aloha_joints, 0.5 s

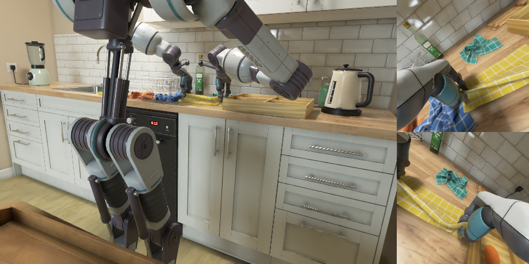R joints 56 35 -59 113 24 -87 61, 655 -64 953, 0 -1 -100, 100 -1 0, 0, tips 22 42 153, 30 59 154, 5 57 152. L joints 109 47 -124 112 40 -54 89, 675 185 956, 0 1 -100, -100 0 0, 0, tips 22 -48 152, 33 -67 154, 6 -63 153. Torso joints 552. Base. Camera -654 -606 1128, 86 45 -25, 47 -88 3
[1.895, 0.818, -2.172, 1.963, 0.705, -0.938, 1.561, 0.00, 0.022, -0.048, 0.152, 0.033, -0.067, 0.154, 0.006, -0.063, 0.153, 0.973, 0.607, -1.036, 1.974, 0.410, -1.519, 1.072, 0.00, 0.022, 0.042, 0.153, 0.030, 0.059, 0.154, 0.005, 0.057, 0.152, 0.552, 0.000, 0.000, 0.000]

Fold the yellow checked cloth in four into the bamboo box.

[1.863, 0.815, -2.173, 1.961, 0.654, -0.936, 1.593, 0.00, 0.024, -0.073, 0.142, 0.029, -0.048, 0.146, 0.007, -0.058, 0.150, 0.950, 0.612, -1.044, 1.979, 0.388, -1.504, 1.081, 0.00, 0.025, 0.068, 0.143, 0.028, 0.042, 0.145, 0.007, 0.052, 0.150, 0.552, 0.000, 0.000, 0.000]
